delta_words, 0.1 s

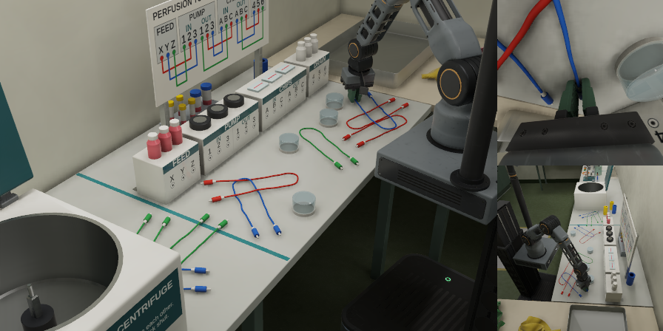R 335 887 1864, -4 98 19, -98 0 -22, 10. Base. Camera 903, -1 53 85, 100 2 0

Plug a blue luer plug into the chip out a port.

R up 19 near 3 ccw 1 close 10 B500500500
